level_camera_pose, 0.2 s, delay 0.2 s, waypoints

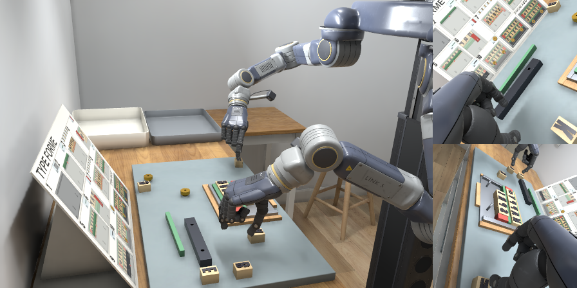R 80 435 1120, -2 99 -15, -14 -15 -98, 24, tips 15 19 125, 15 74 126, 6 43 74, -10 40 66, -21 39 60. L 55 431 686, -13 99 3, 98 14 -17, 24, tips 15 -20 124, 15 -74 126, 7 -44 74, -10 -40 66, -22 -39 59. Base. Camera 518, 1 35 94, 100 -3 0
R520609530498599485486485402024t500500500i500500500m500500500r500500500l500500500 L514608421487599503598514483024t500500500i500500500m500500500r500500500l500500500 B500500500

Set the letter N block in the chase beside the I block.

R520610538501599486504486401025i500499500m500500499l501500499 L514608421486599502598514483024m500500499l500500499
